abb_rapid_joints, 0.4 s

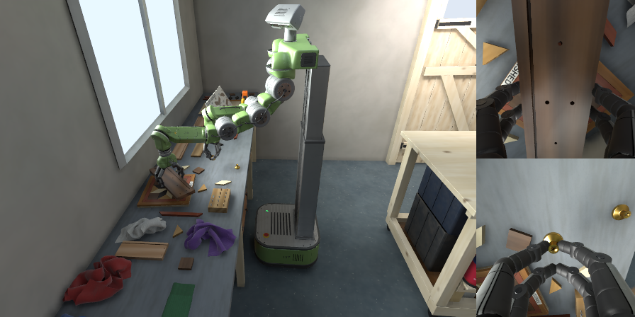R joints -43 8 62 32 45 -117 -92, 455 180 916, 2 15 -99, -100 9 -1, 9, tips 19 -15 147, 18 10 147, -18 6 146, -18 -5 145. L joints 22 42 20 38 44 -126 -114, 623 422 923, -1 0 -100, 71 70 -1, 88, tips 18 53 147, 18 -51 147, -18 -51 147, -18 53 146. Torso joints 741. Base. Camera 114 1541 1729, 12 -85 -51, -99 -11 -5
T_ROB_R: MoveAbsJ [-42.6,7.9,62.0,32.4,45.0,-117.5,-92.2], vmax, fine, tool0;
T_ROB_R: g_MoveTo 9.0;
T_ROB_R: Set_thumb [18.8,-14.8,147.0];
T_ROB_R: Set_index [18.4,10.2,147.0];
T_ROB_R: Set_middle [-18.4,5.8,145.6];
T_ROB_R: Set_ring [-18.4,-5.2,145.3];
T_ROB_L: MoveAbsJ [22.5,42.4,20.0,38.0,44.2,-125.5,-113.6], vmax, fine, tool0;
T_ROB_L: g_MoveTo 88.3;
T_ROB_L: Set_thumb [18.3,53.4,147.2];
T_ROB_L: Set_index [18.4,-50.9,146.6];
T_ROB_L: Set_middle [-18.4,-51.1,146.6];
T_ROB_L: Set_ring [-18.4,53.1,146.3];
Set_torso [740.9];
Set_base [0.0,0.0,0.0];

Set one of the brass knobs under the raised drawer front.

T_ROB_R: MoveAbsJ [-46.2,6.3,60.1,33.9,44.3,-115.2,-97.3], vmax, fine, tool0;
T_ROB_R: g_MoveTo 0.0;
T_ROB_R: Set_thumb [18.8,-1.8,141.7];
T_ROB_R: Set_index [18.4,-8.4,138.3];
T_ROB_R: Set_middle [-18.4,-8.0,139.0];
T_ROB_R: Set_ring [-18.4,8.0,138.1];
T_ROB_L: MoveAbsJ [22.4,42.2,20.3,38.2,44.3,-125.7,-113.4], vmax, fine, tool0;
T_ROB_L: g_MoveTo 73.4;
T_ROB_L: Set_thumb [18.3,24.4,145.1];
T_ROB_L: Set_index [18.4,-3.9,136.6];
T_ROB_L: Set_middle [-18.4,-3.0,136.5];
T_ROB_L: Set_ring [-18.4,2.0,136.3];
